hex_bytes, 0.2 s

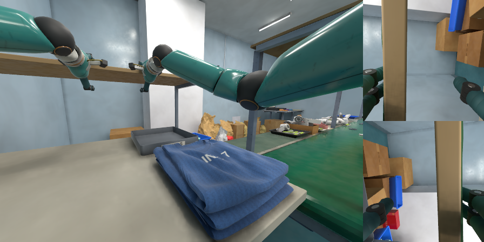R -196 -109 613, -58 17 79, -8 -98 16, 81, tips 0 -49 145, 12 49 147, -12 49 147. L -370 -108 516, -35 17 92, 7 99 -15, 82, tips 0 49 146, 12 -50 146, -12 -50 146. Base. Head -29 9. Camera 235, 0 15 99, 100 0 0

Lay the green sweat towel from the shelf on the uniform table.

80E7EF7C38008008005E68008008008008008008007F97F27FF80B7C28008008005EC800800800800800800800800800800800800800800
